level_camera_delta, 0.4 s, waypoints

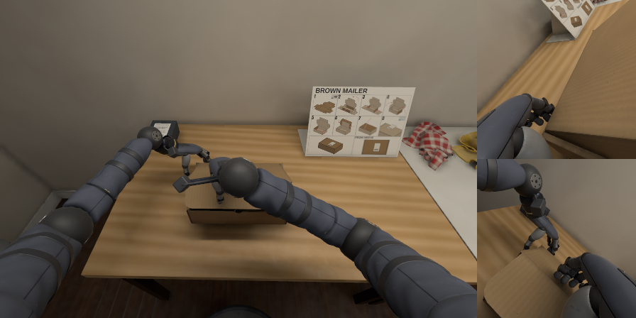R -60 482 329, -11 99 4, -23 -7 97, 69, tips 15 4 125, 21 88 125, 4 88 126, -13 89 122, -27 87 110. L -153 610 496, 18 97 -18, -72 0 -69, 80, tips 15 1 125, 21 -94 126, 4 -94 126, -12 -95 121, -28 -95 107. Base. Head 0 48. Camera 1469, 0 74 67, 100 0 0

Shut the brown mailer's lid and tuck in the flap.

R500520505534499500498t500502500i500500500m500500499r500500500l499504499 L501500500500500500501t500500500i500500500m500500500r500501500l500500500 B500500500
